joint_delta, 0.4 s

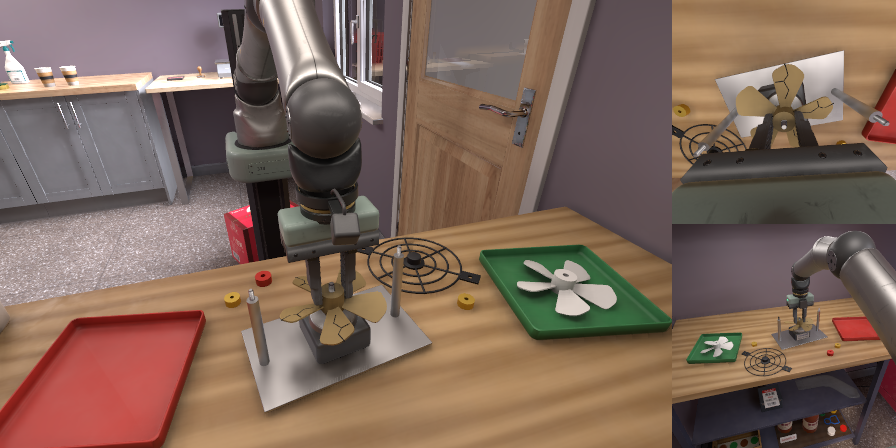R joints -5 58 -8 57 7 66 -4, 724 20 944, 0 0 -100, 3 -100 0, 31. Torso joints 561. Base. Camera 1082 -63 1258, -84 22 -50, 27 96 -3

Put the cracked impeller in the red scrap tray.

R501489500490498521501470
